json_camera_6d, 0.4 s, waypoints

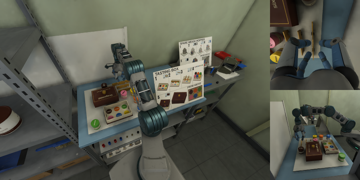R -127 -105 940, 0 70 71, 40 -65 65, 42, tips 0 -31 158, 31 0 158, 0 31 158, -31 0 158. Base. Camera 671, 1 -70 -71
{"arm": {"position": [-0.127, -0.105, 0.940], "rotation": [-0.918, -0.284, 0.275, 0.396, -0.653, 0.646], "gripper": 0.042, "thumb": [0.000, -0.031, 0.158], "index": [0.031, 0.000, 0.158], "middle": [0.000, 0.031, 0.158], "ring": [-0.031, 0.000, 0.158]}, "base": [0.000, 0.000, 0.000]}

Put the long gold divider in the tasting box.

{"arm": {"position": [-0.125, -0.099, 0.941], "rotation": [-0.918, -0.284, 0.275, 0.396, -0.654, 0.645], "gripper": 0.038, "thumb": [0.000, -0.027, 0.158], "index": [0.027, 0.000, 0.158], "middle": [0.000, 0.027, 0.158], "ring": [-0.027, 0.000, 0.158]}, "base": [0.000, 0.000, 0.000]}
